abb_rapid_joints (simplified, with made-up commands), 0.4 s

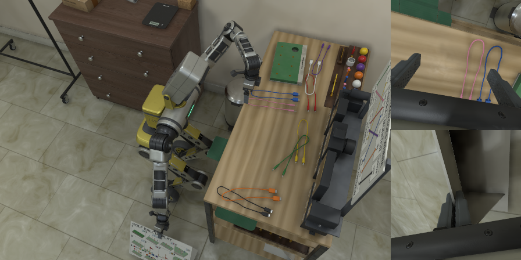R joints 14 44 -119 57 8 -40 106, 48 -494 267, -1 -50 -87, 2 86 -50, 3. L joints 144 43 -111 104 131 -98 57, 360 182 982, 0 0 -100, 0 100 0, 110. Torso joints 201. Base. Camera 582 -847 2292, -26 47 -84, 93 37 -7
T_ROB_R: MoveAbsJ [13.6,43.7,-118.6,56.8,7.6,-40.0,106.4], v10, fine, tool0;
T_ROB_R: g_MoveTo 2.7;
T_ROB_L: MoveAbsJ [143.7,42.8,-111.2,104.0,130.7,-98.3,56.8], v10, fine, tool0;
T_ROB_L: g_MoveTo 110.0;
Set_torso [200.9];
Set_base [0.0,0.0,0.0];

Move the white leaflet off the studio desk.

T_ROB_R: MoveAbsJ [12.3,41.1,-118.1,52.1,8.4,-38.3,106.0], v50, fine, tool0;
T_ROB_R: g_MoveTo 0.1;
T_ROB_L: MoveAbsJ [143.7,42.9,-111.2,104.0,130.7,-98.3,56.8], v10, fine, tool0;
